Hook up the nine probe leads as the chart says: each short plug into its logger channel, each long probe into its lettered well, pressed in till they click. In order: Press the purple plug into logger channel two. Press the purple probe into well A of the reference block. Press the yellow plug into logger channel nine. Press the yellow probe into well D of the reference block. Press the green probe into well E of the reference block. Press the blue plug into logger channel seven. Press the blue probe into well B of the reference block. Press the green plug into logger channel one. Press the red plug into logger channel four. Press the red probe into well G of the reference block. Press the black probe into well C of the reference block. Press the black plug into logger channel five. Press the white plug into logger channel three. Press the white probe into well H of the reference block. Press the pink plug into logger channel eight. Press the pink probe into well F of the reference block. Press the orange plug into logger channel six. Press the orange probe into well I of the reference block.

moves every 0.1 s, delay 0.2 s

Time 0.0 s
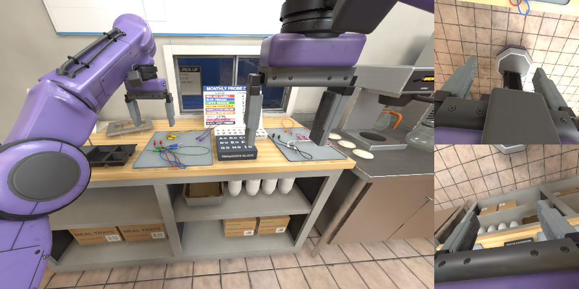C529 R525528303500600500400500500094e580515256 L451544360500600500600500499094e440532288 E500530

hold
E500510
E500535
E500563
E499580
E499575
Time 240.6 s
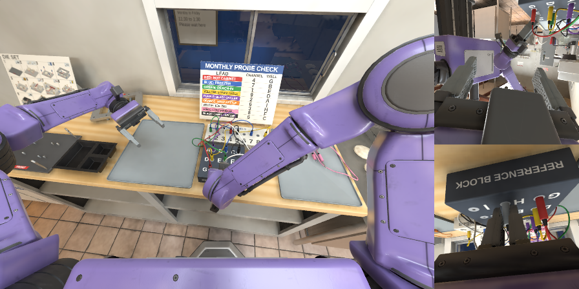C551 R505631323507576565401500511021e555525291 L442596338575536444563487576094e389554288 E500552

hold
hold
hold
hold
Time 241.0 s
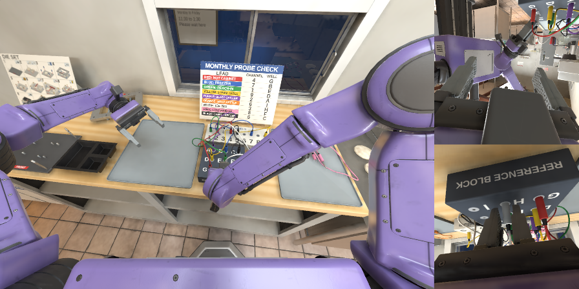C551 R505631323507576564401500511021e555524291 L442596338575536444563487576094e389554288 E500552

hold
hold
R500497497
R500493494
R499486488
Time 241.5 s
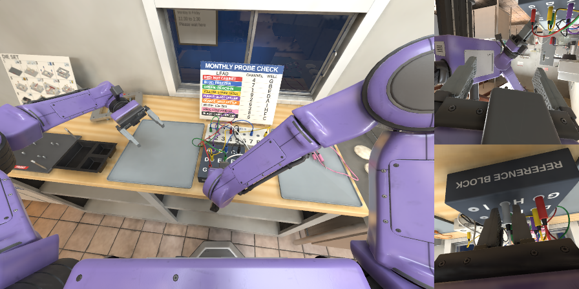C551 R505631323507576564401500511021e556524291 L442596338575536444563487576094e389554288 E500552

R499479484500499500506e509488487
R499471480498498499500e519485484
R502464478494495499500e533485482
R510458481488490498500e560492483
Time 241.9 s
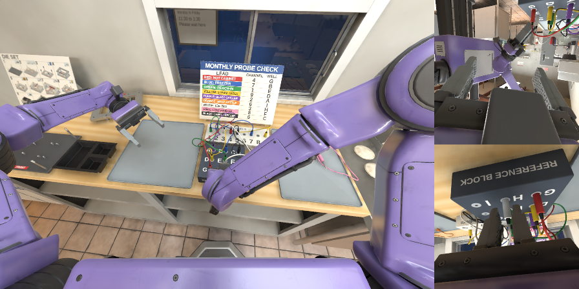C551 R505625319507577564401500510027e559520286 L442596338575536444563487576094e389554288 E500552

R520456485482485497500e583505484
R532460490478481497500e595521485
R539466495478479497500e591533483
R541476499480479498500
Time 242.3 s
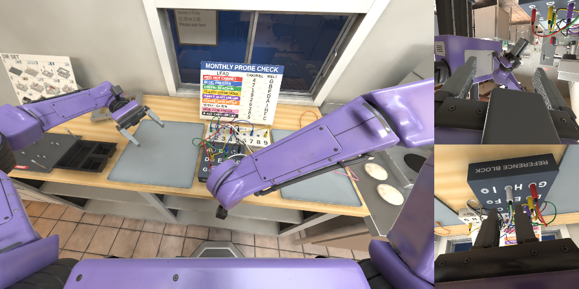C551 R509610312501585552400503497027e585520281 L442596338575536444563487576094e389554288 E500552

R538486502483480499500
R529494503487485500500
R519499504492490500500
R510501503
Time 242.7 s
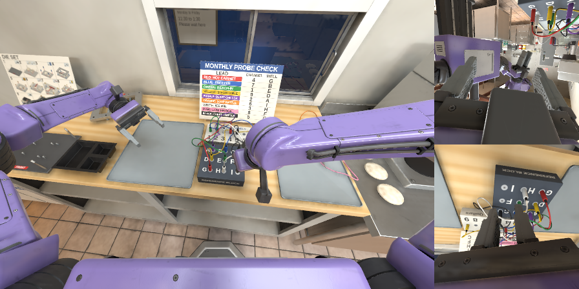C551 R524601312491596528405501469027e608533275 L442596338575536444563487576094e388554288 E500552

hold
hold
hold
hold
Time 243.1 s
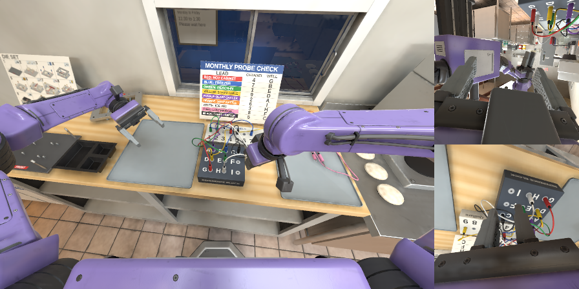C551 R527602313490596525406500465027e611536274 L442596338575536444563487576094e389554288 E500552

B500500505
B500500519
L499500500 B500500538
R498500500 L497500499 B500500553
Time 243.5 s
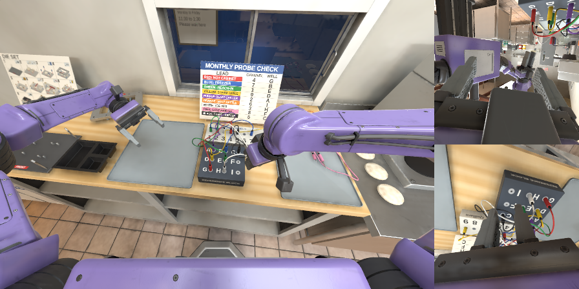C551 R527602313491596525406500465027e610536275 L442596338575536444563487576094e388554287 E500552

B500500558
B500500553
R500500500499499500500 B500500539
B500500520
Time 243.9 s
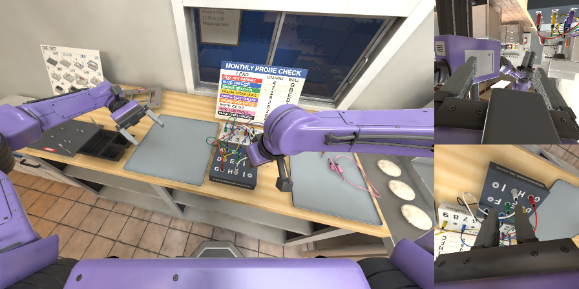C551 R527602313491596525406500465027e610536276 L442596337575536444563487576094e388554286 E500552

R503500500500500500500
R503500500 L504500501
L502500501
hold
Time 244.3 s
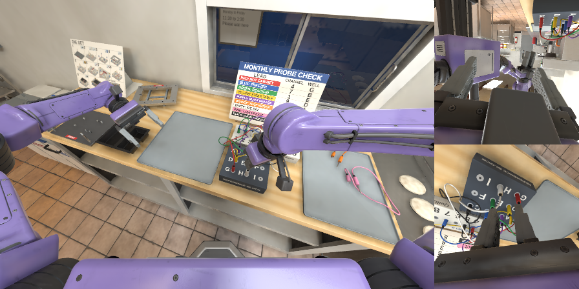C551 R527602313491597524406500465027e611536274 L442596337575536444563487576094e388554288 E500552

hold
hold
hold
R509499501 L506495501501503500500
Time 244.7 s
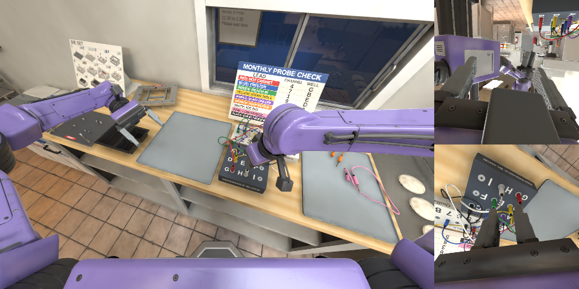C551 R527602313491596525406500465027e611536274 L442596338575536444563487576094e389554288 E500552

R519499502499500501500 L514491504502507499500
R537503504495501503500 L532492509502512498500
R553509504490502507500 L549496515502515498500
R563514505484503510500 L557502517500514499500
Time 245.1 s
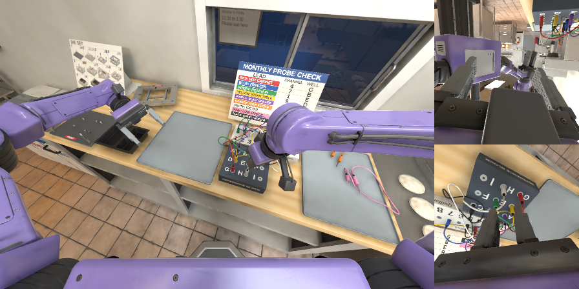C551 R531601313490597524406499465027e617540270 L445594339572536441567485573094e394554292 E500552

R567516504479504512500 L555505517499510499500
R567517503476505511500 L541505512497506499500
R565516503476505509500 L524503508497503499500
R565516503476506506500 L510501504
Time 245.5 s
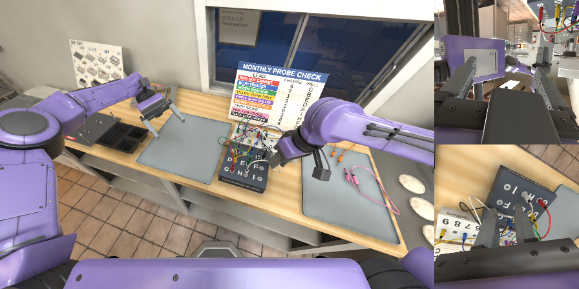C551 R552606315478598505406481471027e628558257 L463594344562535430577484561094e410558303 E500552

R566516503477506503500e504516494 L503500502499500500500
R568516504477507501500
R570517505477508499500 L501500500
R570516506477509496500
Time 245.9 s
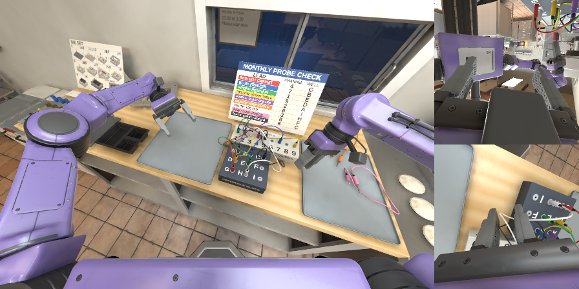C551 R579613316469592476407466488027e631565253 L468595346561533428579486560094e415560305 E500552

R570516505478509493500
R570516506479510490500
R570516506480512488500e486486534
R571517507481514484500e483490538
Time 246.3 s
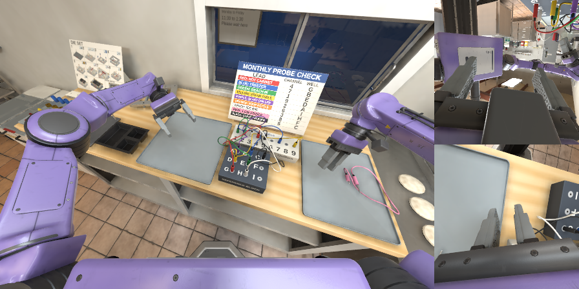C551 R601618318470585458405469505027e629562260 L468595346561533428579486560094e414560305 E500552

R569518507482515482500e480497542 L500500500
R563519507486513483500
R553519507490509487500
R537518505495505492500
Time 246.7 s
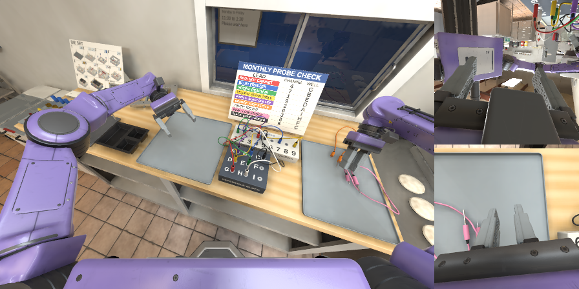C551 R625624320475578443404489527027e622560274 L468595346561533428578486560094e414560305 E500552

R521516503
R509510502
R503505501
hold
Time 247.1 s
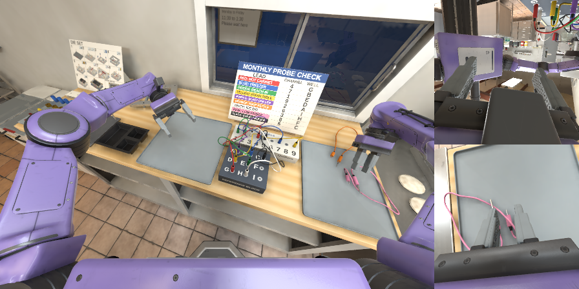C551 R638631322477576439406499534027e618565281 L468595346561533428578486560094e414560305 E500552

hold
R500500500500500499500
hold
hold
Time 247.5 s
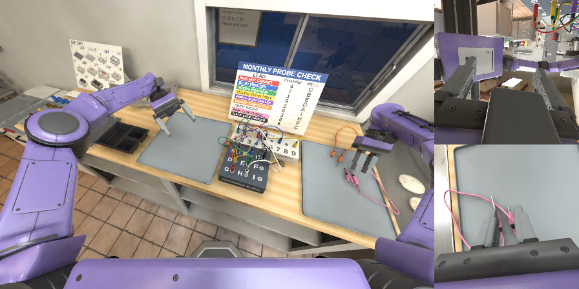C551 R638631322478576439406499533027e618565282 L468595346561533428578486560094e414560305 E500552

R500507501497498501497
R499516502495497502500
R499526502493496502500
R500529502494496502500
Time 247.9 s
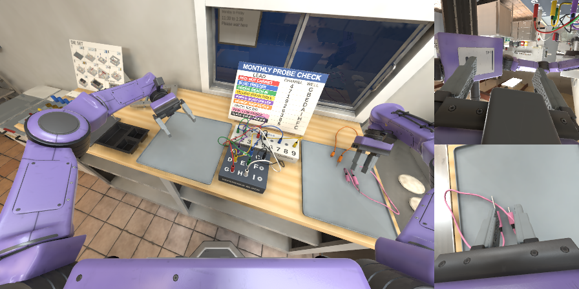C551 R638633322479575438405500532024e616567285 L468595346561533428579486560094e414560306 E500552

R500527501
R500522500
R500515499
R500509499500500499500
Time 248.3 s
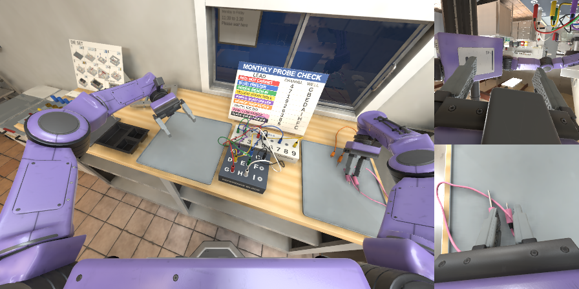C551 R638642322479570432404500529024e610576291 L468595346561533428579486560094e414560305 E500552

hold
R500502501
hold
hold
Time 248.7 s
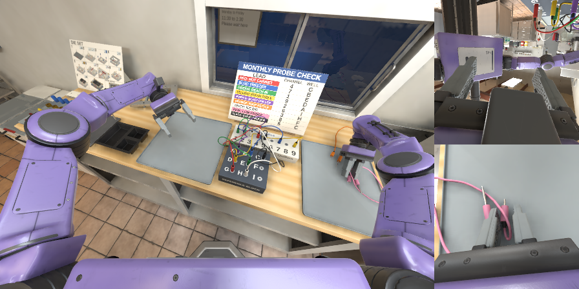C551 R638646322480571432404500529024e610578291 L468595346561533428578486560094e414560305 E500552

hold
R500500500500500500476
hold
hold
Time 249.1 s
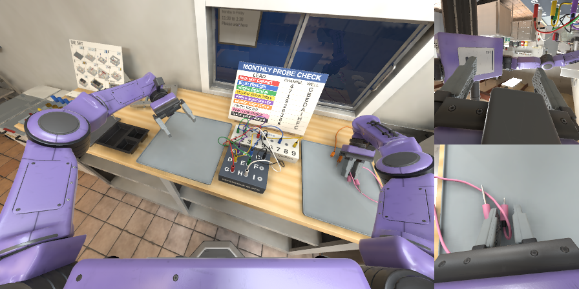C551 R638646323480571432404500529024e610578292 L468595346561533428579486560094e414560305 E500552

hold
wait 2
R500496500
R500489500501500500500
R498476501505501500500e518474483
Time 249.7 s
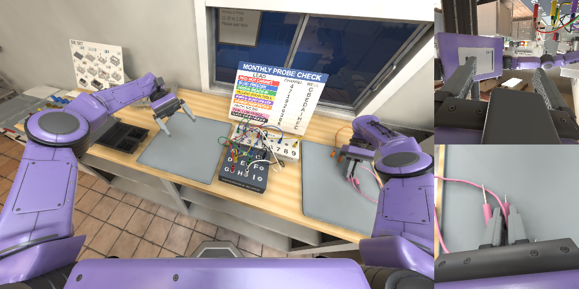C551 R638645323480571432404500529012e609578292 L468595346561533428579486560094e414560305 E500552

R494464503510502499500
R489456505518503498500
R483454507524504498500
R477455509528504497500
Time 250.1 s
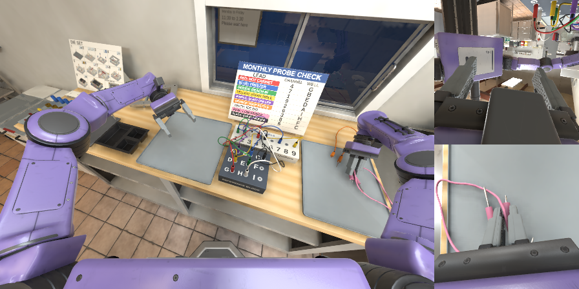C551 R637637323480576438405499530012e618566282 L468595346561533428579486560094e414560305 E500552

R474456512528504497500
R471459514528503496500
R470462515528502495500
R467465516528501494500
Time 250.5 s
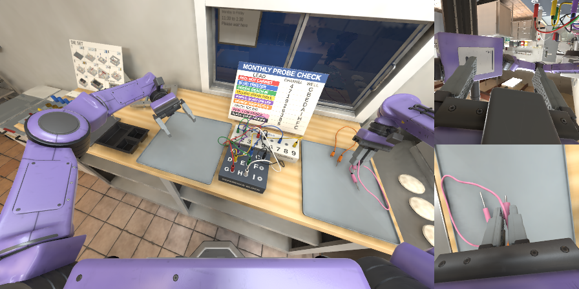C551 R630621327482593468406493533012e628560260 L468595346561533428579486560094e414560306 E500552

R465468517528500494500
R463473517528499493500
R461478518528498492500
R459485520528497491500
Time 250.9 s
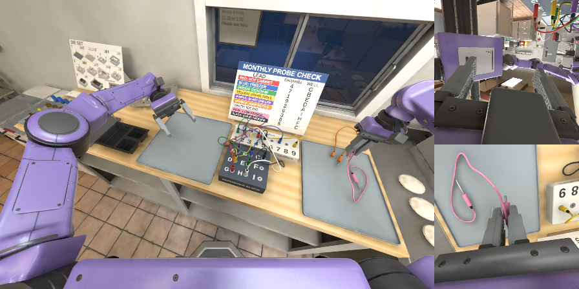C551 R618608333489599502405489530012e632568248 L468595346561533428579486560094e414560305 E500552

R456493522528496491500
R453504524528494491500
R451514525528492490500
R452528528527490490500
